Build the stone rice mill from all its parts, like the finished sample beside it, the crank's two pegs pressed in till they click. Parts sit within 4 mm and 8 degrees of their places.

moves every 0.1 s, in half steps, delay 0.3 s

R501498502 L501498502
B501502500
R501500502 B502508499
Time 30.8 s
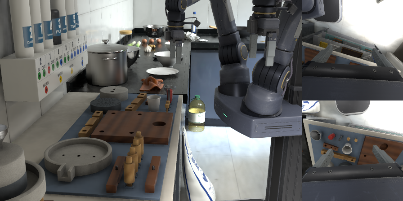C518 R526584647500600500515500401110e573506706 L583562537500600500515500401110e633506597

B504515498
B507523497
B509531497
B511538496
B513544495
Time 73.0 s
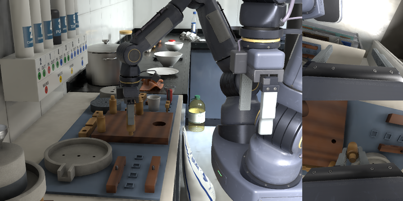C518 R483617558500600500514500401029e539513585 L546562410500600500504500400110e602506464

R500508527
R501514514
R502512506
hold
R503498500500498500500
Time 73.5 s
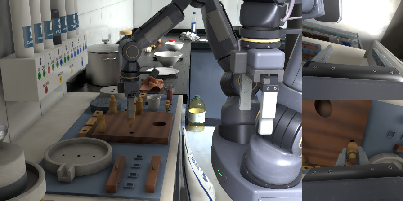C518 R482618573500600500514500401029e543513591 L546562410500600500504500400110e602506464

R502498499
hold
hold
hold
hold
R502498499
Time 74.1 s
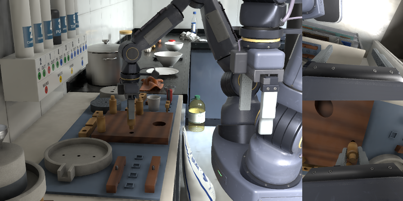C518 R482619573500600500515500401029e542513591 L546562410500600500504500400110e602506464

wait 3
R503504500
R503508500501500502500
R503512500
R503514500
R503518500
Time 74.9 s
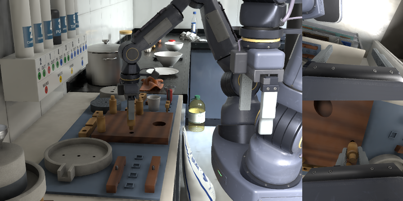C518 R482620573500600500515500401029e542513591 L546562410500600500504500400110e602506464

R503520500
R503520500
R503518500
R503510500
R501502502
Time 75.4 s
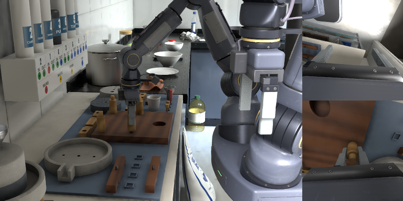C518 R483625573500600501515501401029e539514591 L546562410500600500504500400110e602506464

hold
hold
R503500500500500500515
hold
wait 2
R500500500
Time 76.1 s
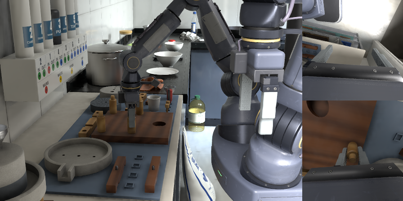C518 R483627573500600500515500401029e537515590 L546562410500600500504500400110e602506464

hold
R501484502
R503458500
R501434502
R496420505
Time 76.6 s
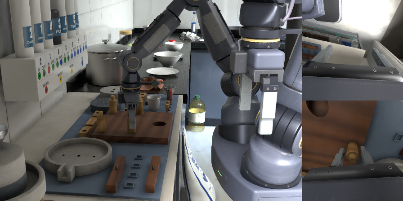C518 R483627573500600500515500401044e537515590 L546562410500600500504500400110e602506464

R488430511500490500500
R480458517500472500500
R472484526500454500500
R463500535500442500500
R460508537500440500500
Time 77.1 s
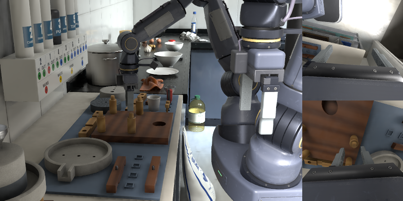C518 R481610574499600500520500402044e546512592 L546562410500600500504500400110e602506464

R457512539500438500500
R457512536500438500500
R456512538500436500500
R457510539501436502500
R459512538501438502500
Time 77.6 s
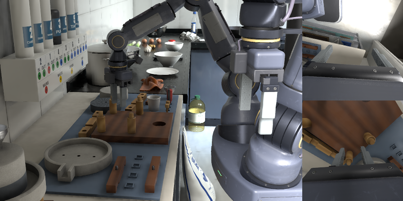C518 R470611584500600500568500427044e539516596 L546562410500600500504500400110e602506464

R459514535500440500500
R459516532500446500500
R453526534501462502500
R440542540501482502500
R437550536
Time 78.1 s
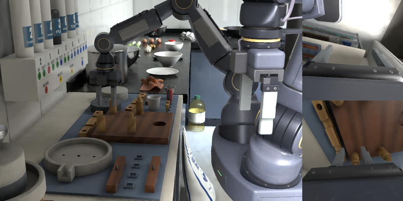C518 R458615594501600500597499476044e530524601 L546562410500600500504500400110e602506464

R448550531
R467536519
hold
hold
R502496499
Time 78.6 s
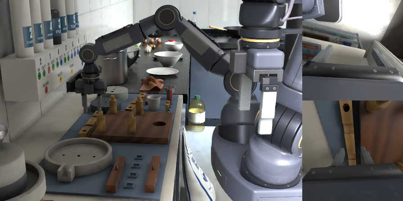C518 R443627603501600500599499488044e516538603 L545562410500600500504500400110e602506464

hold
hold
R502520499
R503542498
R502552499
R502546499
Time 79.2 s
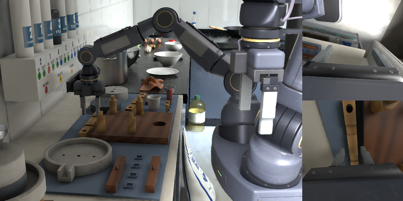C518 R442628603500600500599500488044e515540603 L546562410500600500504500400110e602506464

R503526500
hold
R503498500
R502498499500500500460
R502498499500500500460
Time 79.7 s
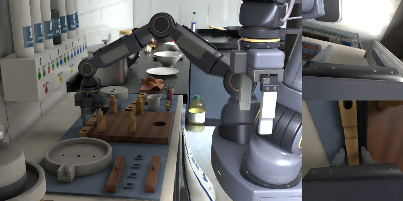C518 R442639603500600500599500488044e512544603 L546562410500600500504500400110e602506464

R502498499500500500460
R503498500500500500463
hold
hold
hold
hold
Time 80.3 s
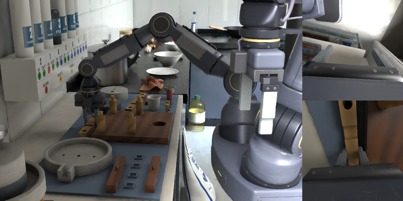C518 R442639603500600500599500488029e512544603 L546562410500600500504500400110e602506464

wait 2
R500472500
R500446500
R502426499
R502416499
R506416498
R514420499
R539430496
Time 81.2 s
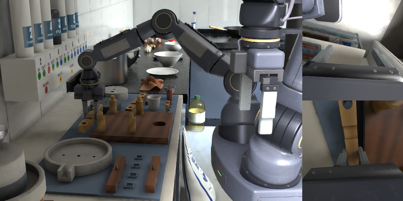C518 R442629603500600500599500488029e514540603 L546562410500600500504500400110e602506464

R561440492
R568462492
R557484493
R535504497
R519514499
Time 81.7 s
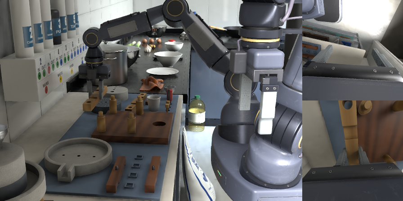C518 R450610602500600500599500488029e525528603 L546562410500600500504500400110e602506464

hold
hold
R503498500
hold
hold
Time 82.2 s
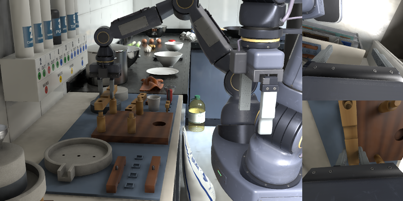C518 R458610601500600500599500488029e531524603 L546562410500600500504500400110e602506464

R502502499500498500500
R502506499
R502510499
R503514500498500501500
R503518500
R503520500
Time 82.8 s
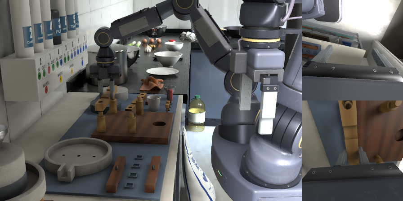C518 R458611601500600500599500489029e531524604 L546562410500600500504500400110e602506464

R500520500
R501518502
R503510500
hold
hold
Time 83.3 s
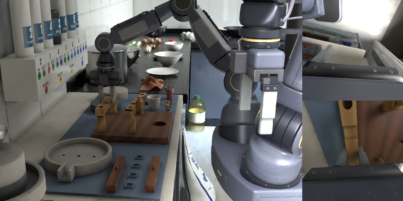C518 R458616601500600499599500489029e530525604 L546562410500600500504500400110e602506464

hold
R502500499500500500513
hold
hold
hold
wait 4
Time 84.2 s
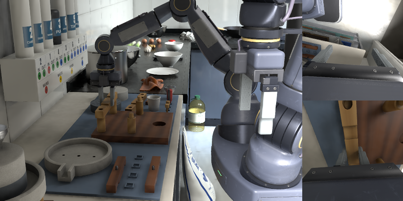C518 R458617601500600500599500488029e529526604 L546562410500600500504500400110e602506464

R504484502
R502456503
R507442517
R518446544500502500500
R529466573500504500500
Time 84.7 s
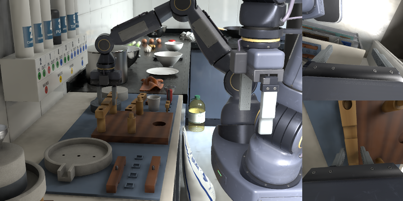C518 R458615601500600500599500488042e530525604 L546562410500600500504500400110e602506464

R534486594500506500500
R539502600500506500500
R538504601500506500500
R539504600500506500500
R540504602500506500500
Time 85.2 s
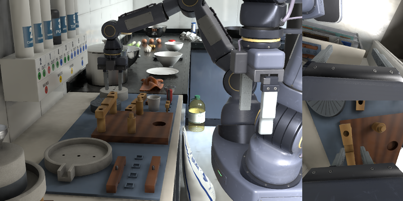C518 R464606618500600500599500485042e537522608 L546562410500600500504500400110e602506464

R539504603502504499500
R539504600502504499500
R540508602500506500500
R540512602500508500500
R533532588501506502500
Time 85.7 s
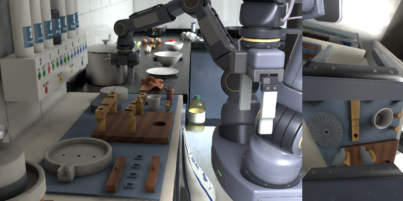C518 R474608646500600500598500481042e542524615 L546562410500600500504500400110e602506464

R526564565
R516578538
R507574517
R502554503502502499500
R503524498
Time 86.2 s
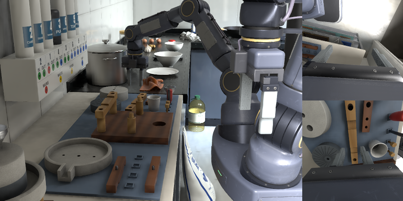C518 R483618669500600499597500476042e542531624 L546562410500600500504500400110e602506464

hold
hold
R502498499
R502510499
R502530499
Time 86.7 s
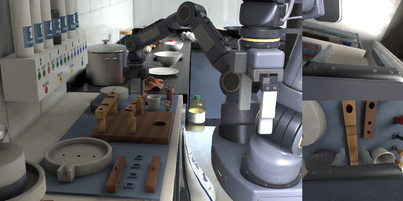C518 R483628670500600500597500475042e539535627 L546562410500600500504500400110e602506464

R503544498
R503548498
R502538499
hold
R502500499
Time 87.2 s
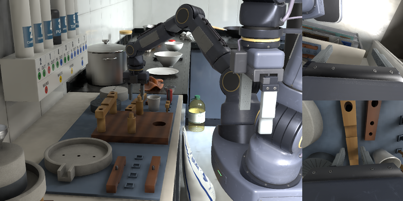C518 R484635670500600500597500475042e538538628 L546562410500600500504500400110e602506464

R503496498501500502460
R503498498500498500460
R502498499500500500460
R500498500500500500462
hold
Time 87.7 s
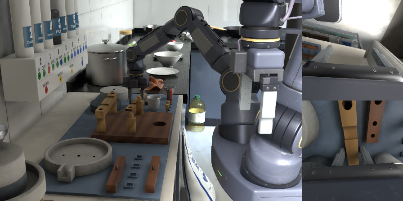C518 R484639669500600500597500476042e537540629 L546562410500600500504500400110e602506464

hold
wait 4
R502468499
R503438498
R502416496
R503412490
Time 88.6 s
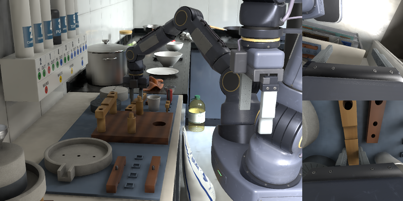C518 R484639669501600500597499476029e537540629 L546562410500600500504500400110e602506464

R502412476
R502420456
R504438428500496500500
R505460409500494500500
R506476394500494500500
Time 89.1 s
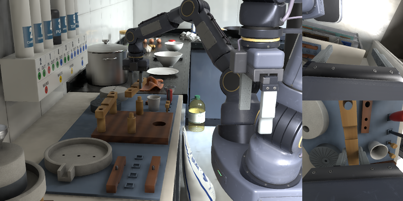C518 R484617666500600500597500476029e542531624 L546562410500600500504500400110e602506464

R506488391500494500500
R504492388500494500500
R504492388500494500500
R504492388498494501500
R506492386497494500500
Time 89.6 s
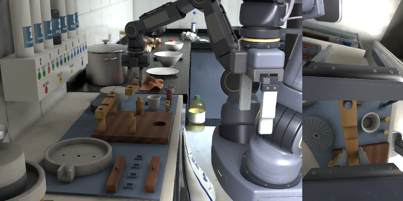C518 R485609640500600501598500481029e550519613 L546562410500600500504500400110e602506464

R505494389499494498500
R506494396500496500500
R504496415500496500500
R505500439500496500500
R504508465
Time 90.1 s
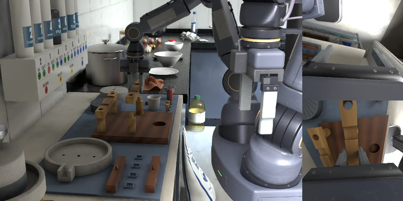C518 R485608610500600501599500486029e555514606 L546562410500600500504500400110e602506464

R503516480
R501512494
hold
hold
hold
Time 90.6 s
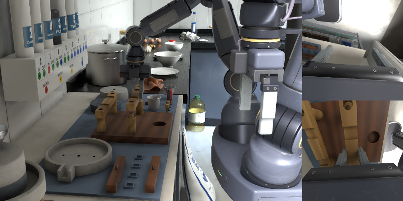C518 R486610597500600501599500488029e554513604 L546562410500600500504500400110e602506464

R501502502
R500506503498500501500
R501512502
R501514502
R501516502
R503518500
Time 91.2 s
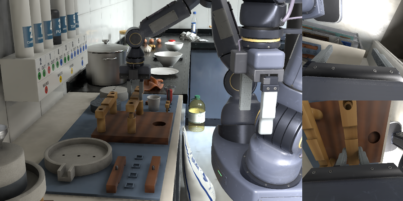C518 R486611598500600501599500488029e553513605 L546562410500600500504500400110e602506464

R502520499
R502520499
R502512499
R503502500
hold
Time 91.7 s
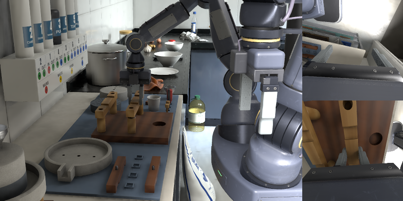C518 R486616598500600500599500488029e551514605 L546562410500600500504500400110e602506464

hold
R503500500500500500513
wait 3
R500500500
R500500500
R500484500
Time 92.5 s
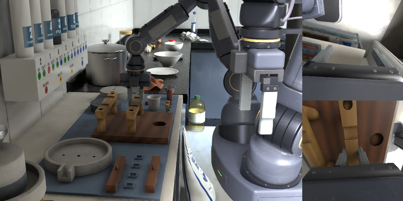C518 R486617598500600500599500488031e550515605 L546562410500600500504500400110e602506464

R503458500
R507444512500504500534
R512446533500514500500
R518462559500530500500
R526482583500546500500
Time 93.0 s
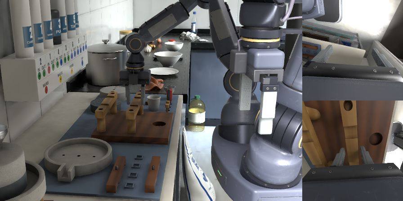C518 R486614598500600500599500488042e552514605 L546562410500600500504500400110e602506464

R532498593500552500500
R532502598500554500500
R533502602500554500500
R533502602500552500500
R533500602500554500500
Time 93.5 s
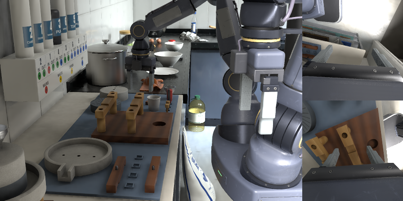C518 R491606615500600500591500458076e560512605 L546562410500600500504500400110e602506464

R533502602500556500500
R528514589500550500500
R523532575500540500500
R515548551502526499500
R511558524502512499500
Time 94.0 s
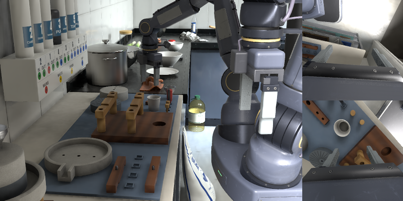C518 R500606643500600500558500419076e560513608 L546562410500600500504500400110e602506464

R504548505
R502524499
hold
hold
hold
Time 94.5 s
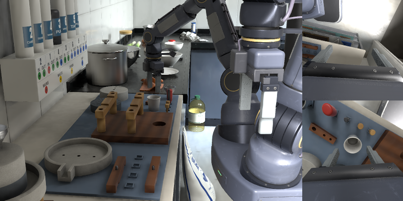C518 R503619654500600500539499408076e554517613 L546562410500600500504500400110e602506464

R502520499
R502542499
R502550499
R502546499501500502500
R500528497
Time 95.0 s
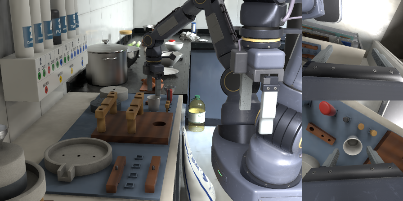C518 R503623654500600500539500408076e553518614 L546562410500600500504500400110e602506464

hold
hold
R502498499500500500476
hold
hold
hold
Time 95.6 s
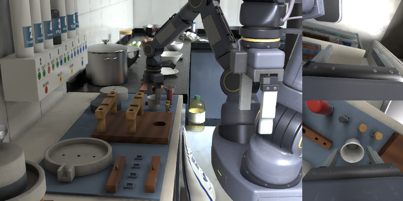C518 R503631654500600500539500408076e549521616 L546562410500600500504500400110e602506464

hold
hold
hold
R503498500500500500493
R503498500500500500504
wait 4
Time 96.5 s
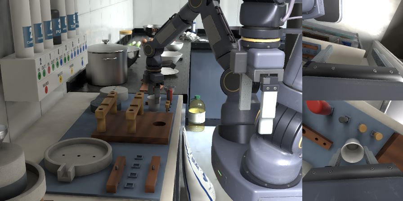C518 R503631654500600500539500408057e549521616 L546562410500600500504500400110e602506464

hold
R501472494
R502448486500502500500
R505448459500510500500
R506460431500518500500
R507476412498524501500
R509488401498526501500
R508494397500526500500
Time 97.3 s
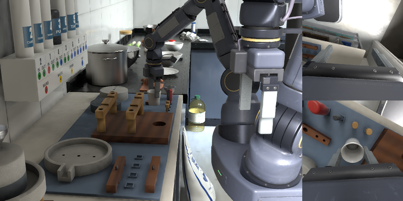C518 R503622648500600500535500406057e554517613 L546562410500600500504500400110e602506464

R508494397500526500500
R510494396498526501500
R511492397498526501500
R510492398497526500500
R509494404497526500500
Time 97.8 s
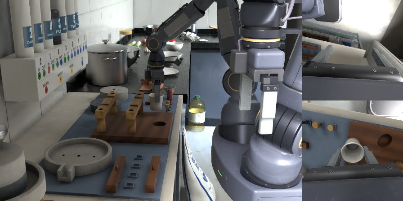C518 R505619621499600501511501401057e563511604 L546562410500600500504500400110e602506464

R507498428498520501500
R504502455500514500500
R503510473
R502516486
R502510493
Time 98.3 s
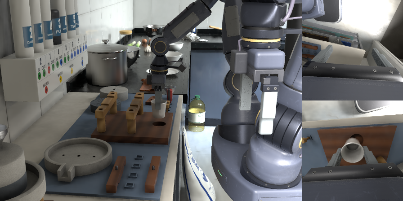C518 R507618598499600500490500400057e568509601 L546562410500600500504500400110e602506464

R502502499
hold
hold
hold
hold
R500500503
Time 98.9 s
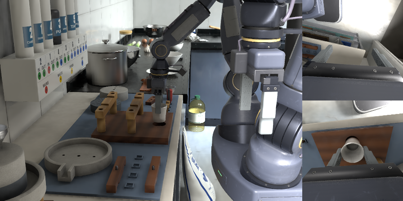C518 R508621595499600500488500401057e565509601 L546562410500600500504500400110e602506464

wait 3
R502502499
R503508500498500501500
R503514500
R503516500
R502518499
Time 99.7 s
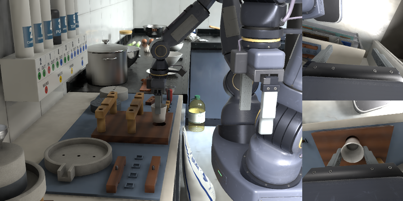C518 R507621595499600500488500401057e565509601 L546562410500600500504500400110e602506464

R500520500
R501522502
R503520500
R502512499
hold
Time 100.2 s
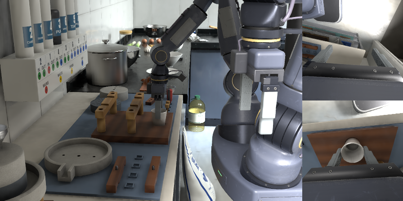C518 R507627595499600500488499401057e561510602 L546562410500600500504500400110e602506464

hold
R503502500500500500519
hold
hold
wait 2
R500498500
